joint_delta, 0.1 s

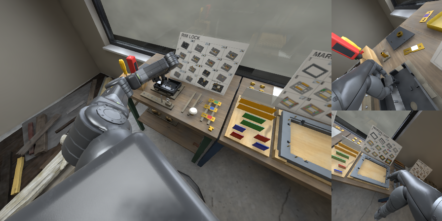R joints 4 119 19 121 101 -61 42, 409 -326 337, 0 0 -100, 100 0 0, 96, tips 15 -12 123, 21 106 124, 4 106 125, -13 107 122, -28 104 102. L joints 41 57 -31 80 27 -109 105, 438 580 40, -3 1 -100, 28 -96 -1, 12, tips 14 -28 124, 15 -65 125, 7 -45 62, -10 -43 56, -22 -41 51. Torso joints 256. Base. Head 49 51. Camera 76 58 557, 36 47 -80, 75 -66 -5

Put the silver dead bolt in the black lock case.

L507505484500511504509488t502481494i503520493m500500500r500500500l501500501
